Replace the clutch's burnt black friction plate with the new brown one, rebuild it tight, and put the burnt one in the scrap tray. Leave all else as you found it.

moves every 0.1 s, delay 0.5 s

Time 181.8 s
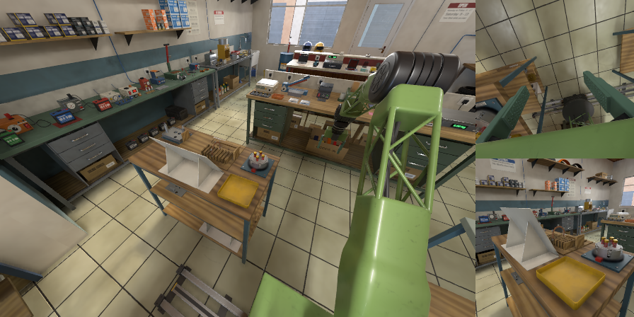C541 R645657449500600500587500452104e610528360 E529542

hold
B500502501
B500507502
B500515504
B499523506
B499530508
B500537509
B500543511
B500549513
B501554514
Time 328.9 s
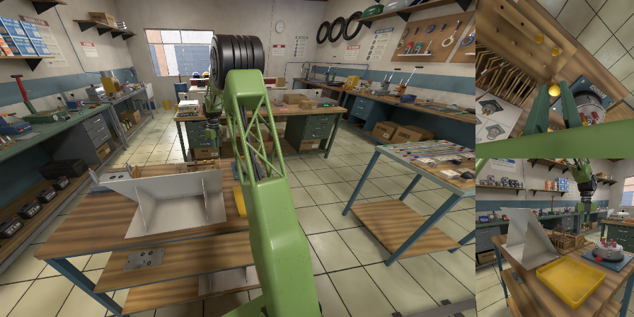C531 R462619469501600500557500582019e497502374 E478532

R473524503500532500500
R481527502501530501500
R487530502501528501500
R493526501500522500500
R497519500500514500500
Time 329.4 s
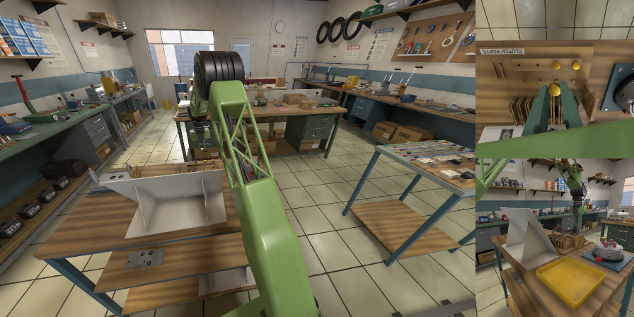C532 R441626471501600499596499527019e484511380 E478532

R499510499500507500500
hold
R500501500
hold
hold
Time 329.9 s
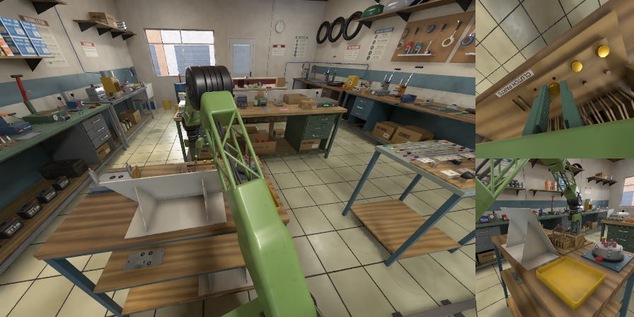C532 R433641472500600499598499479019e478518385 E478532

hold
hold
R500501500
hold
hold
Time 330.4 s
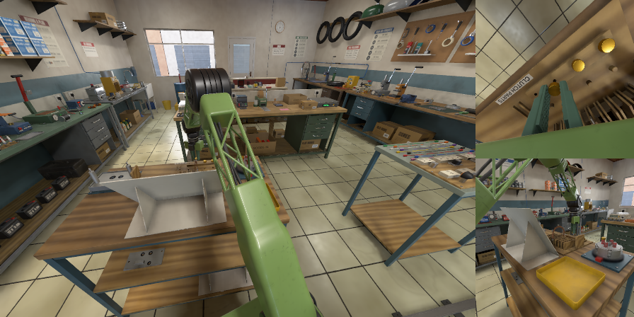C531 R433642472500600499597500475019e478518385 E478532

hold
R500505500
R500510500
R500512500
R500509500
R500508500
R500507500
R500504500
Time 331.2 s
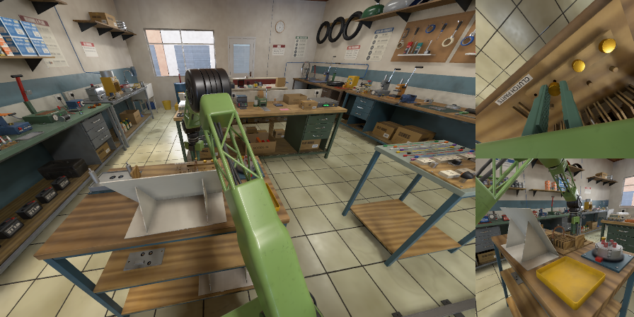C531 R433644472500600499597500475019e478519386 E478532

hold
hold
R500500500500500500510
R500500500500500500509
hold
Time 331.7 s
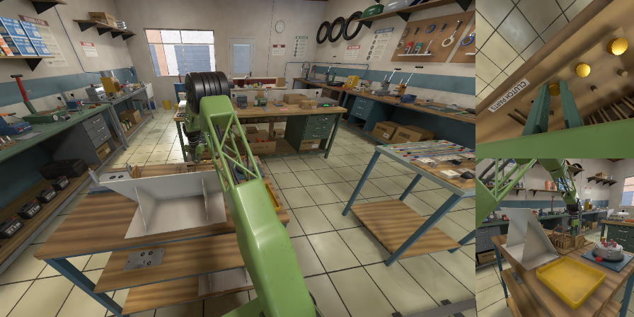C532 R433649472500600499597500475019e477521387 E478532

hold
R500499500500501500500
R500489500500504500500
R501478500500508500500
R504469499500517500500
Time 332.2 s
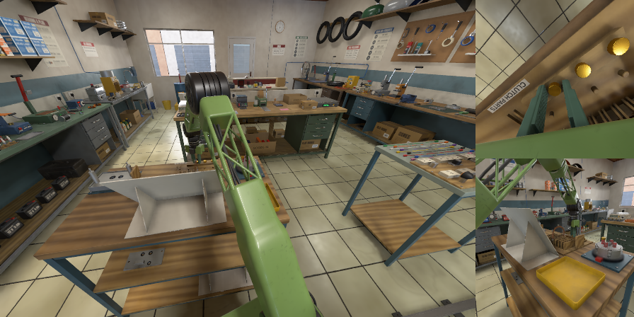C531 R433649472500600499597500475028e477521387 E478532

R508467499500525500500
R515468498500528500500
R520471497500529500500
R527474495500530500500
R532478494500532500500
R538482494500534500500
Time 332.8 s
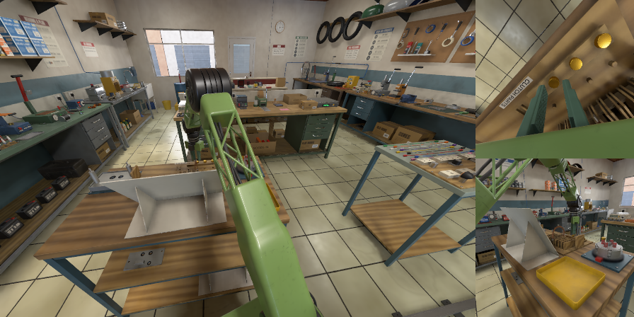C532 R434639472500600499590500457028e480515383 E478532

R542486493500535500500
R546490493499537500500
R548494492499539500500
R549498492500539499500
R549498492500539499500
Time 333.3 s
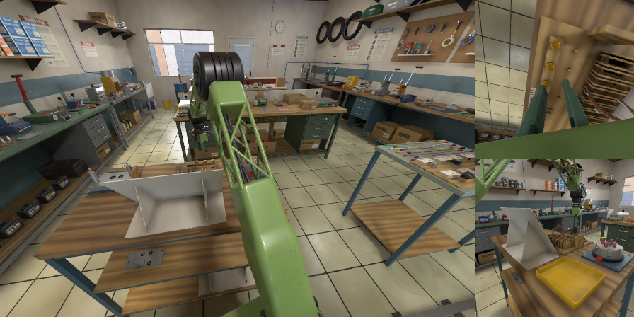C531 R448625469499600500552500415028e491505376 E478532

R549500492500539500500
R549502493500539500500
R549502491500539500500
R547504492499538499500
R543505493499535499500
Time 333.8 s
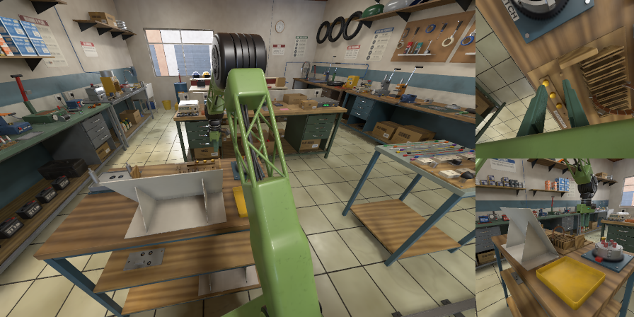C531 R473621465499600500483500401028e506497371 E478532

R537507495500530500500
R526509496500522500500
R514508497500514499500
R505506499500507499500
hold
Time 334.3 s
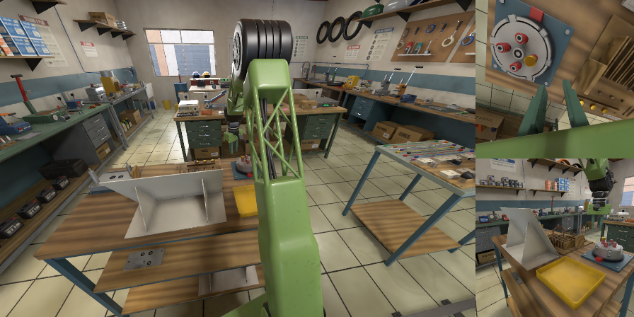C531 R499622461499600500422499438028e519493368 E478532

hold
hold
R500507500
R500513500
R499514500
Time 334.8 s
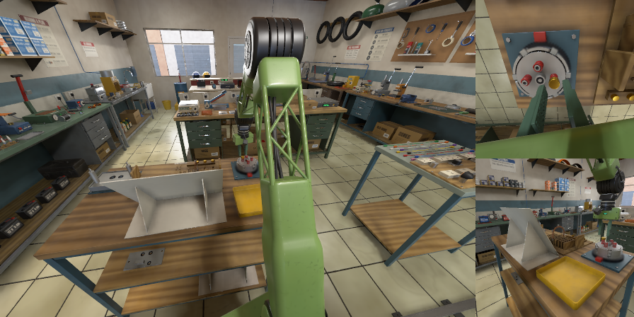C531 R509626460499600500407500464028e523492368 E478532

R499510500
R500505500
hold
hold
hold
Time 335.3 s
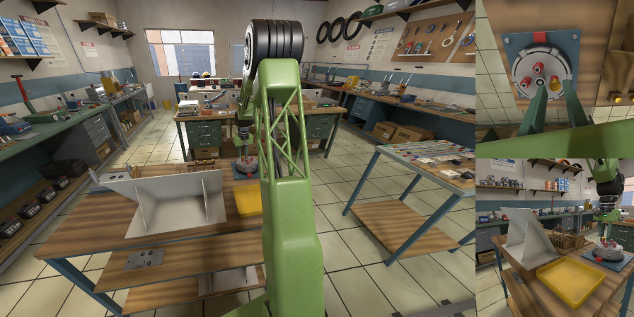C532 R509629460500600500407500464028e522494370 E478532

R500500500500500500472
hold
hold
hold
R500500500500498500500
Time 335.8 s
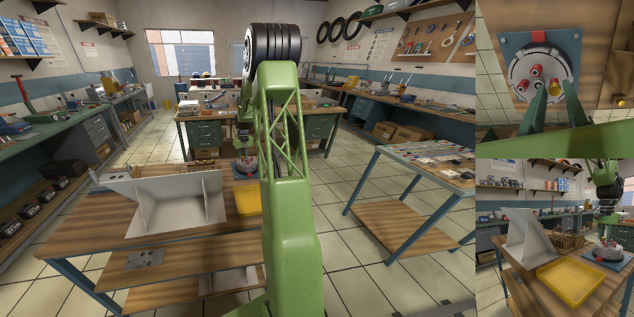C532 R509631460500600500407500464028e522494371 E478532

R500500500500484500500
R500500500500468500500
R500500500500460500500
R500500500500459500500
R500500500500459500500
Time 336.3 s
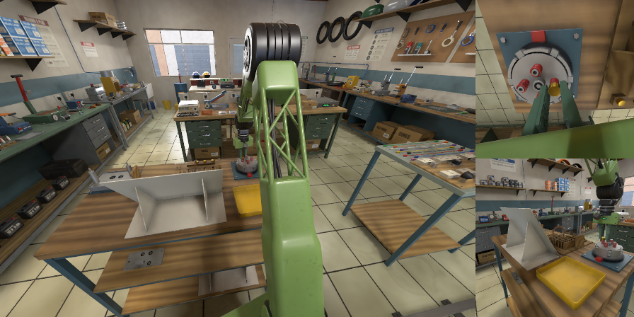C531 R509631460499600500407500463020e522494371 E478532

R500500500500458500500
R500500500500458500500
R500500500500459500500
R500500500500459500500
R500500500500458500500
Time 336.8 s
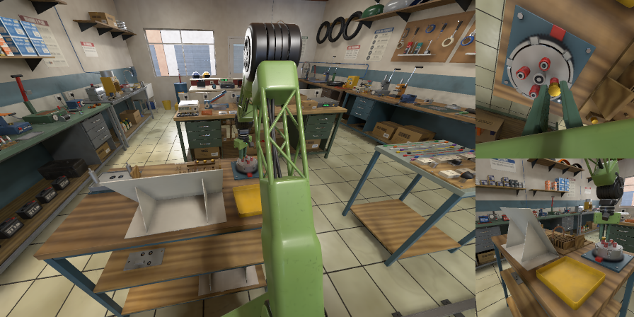C531 R509631460499600500445500416020e522494371 E478532

R500500500500458500500
R500500500500459500500
R500500500500459500500
R500500500500459500500
R500500500500458500500
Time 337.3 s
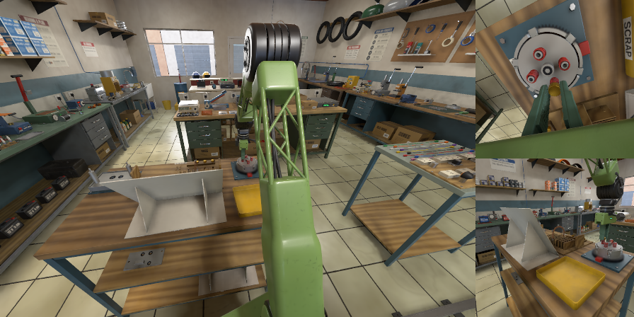C531 R509631460500600500521500402020e522495371 E478532

R500500500500458500500
R500500500500459500500
R500500500500459500500
R500500500500458500500
R500500500500458500500
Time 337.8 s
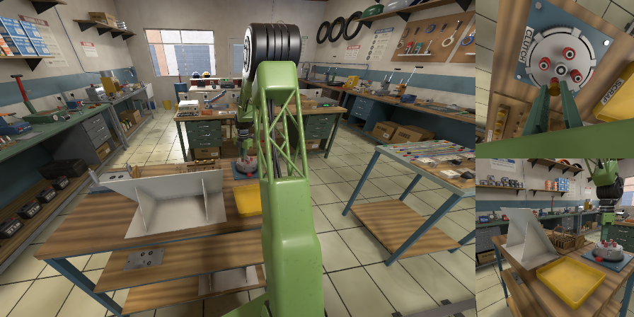C531 R509631460500600500584500445020e522495371 E478532

R500500500500459500500
R500500500500459500500
R500500500500459500500
R500500500500459500500
R500500500500459500500
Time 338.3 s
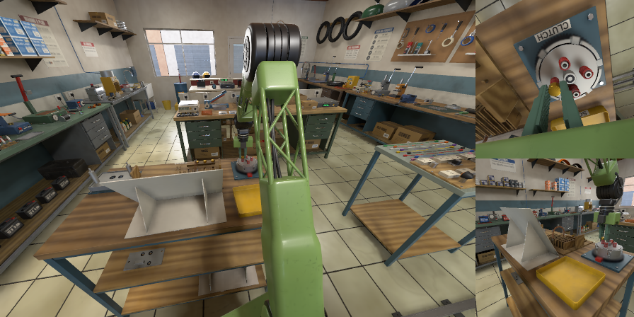C531 R509631460500600500598500520020e522495371 E478532

R500500500500460500500
R500500500500460500500
R500500500500460500500
R500500500500460500500
R500500500500460500500
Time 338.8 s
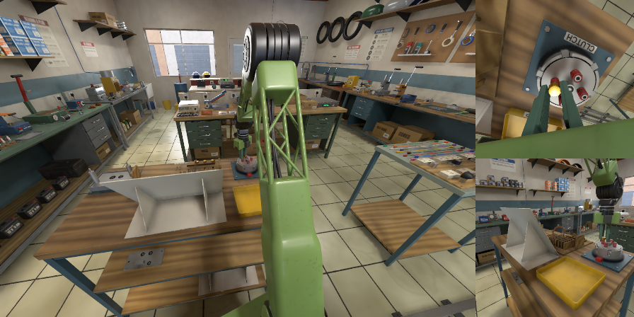C531 R509631460500600500556500583020e522494371 E478532

R500500500500460500500
R500500500500460500500
R500500500500460500500
R500500500500460500500
R500500500500461500500
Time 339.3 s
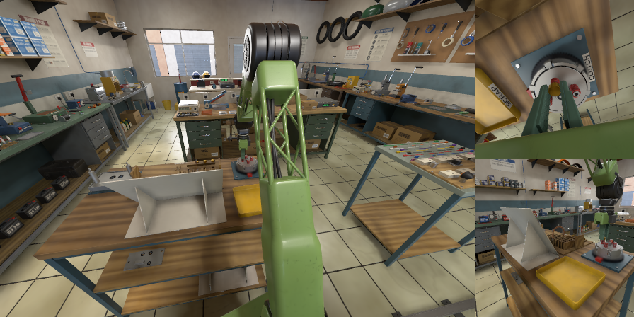C531 R509631460500600500484500599020e522494371 E478532

R500500500500461500500
R500500500500463500500
R500500500500476500500
hold
hold
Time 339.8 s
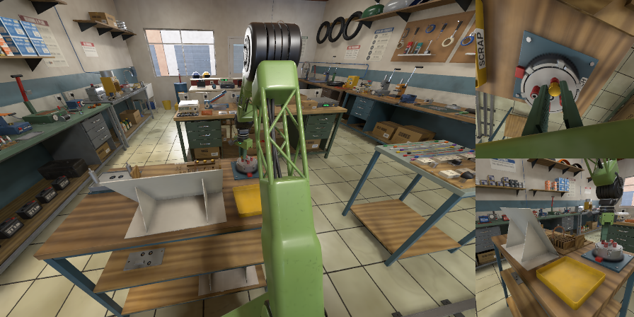C531 R509631460500600500421500561020e522494371 E478532

hold
R500500500500500500510
R500500500500500500508
hold
hold
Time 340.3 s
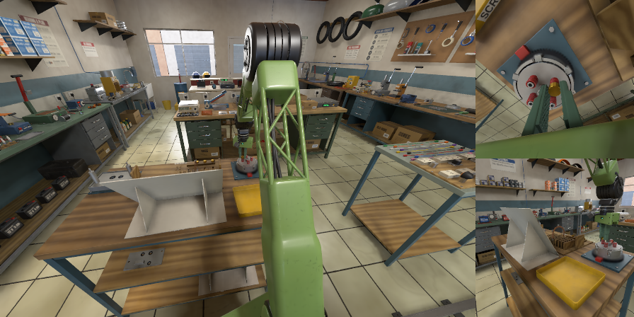C531 R509631460500600500402500522020e522494371 E478532

R500500500500509500500
R500500500500525500500
R500500500500536500500
R500500500500540500500
R500500500500541500500
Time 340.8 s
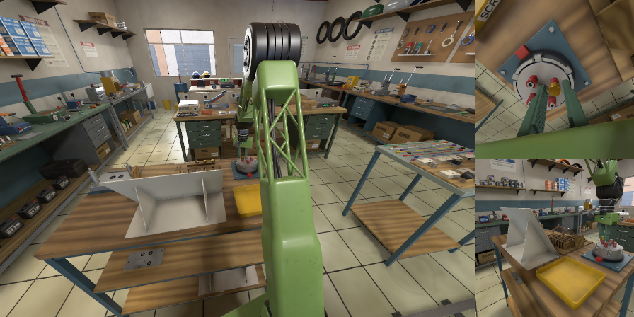C531 R509631460500600500402500522028e522494371 E478532

R500500500500541500500
R500500500500540500500
R500500500500539500500
R500500500500540500500
R500500500500541500500
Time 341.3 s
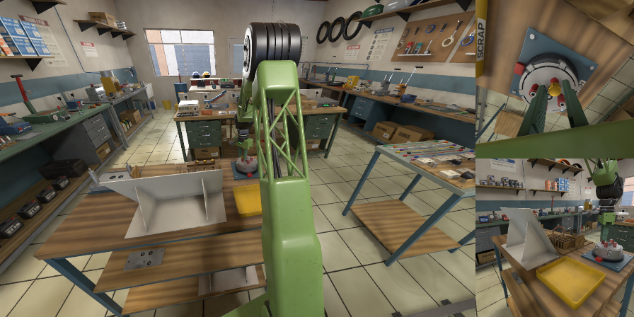C531 R509631460500600501434500575028e522494371 E478532

R500500500500541500500
R500500500500541500500
R500500500500541500500
R500500500500541500500
R500500500500541500500
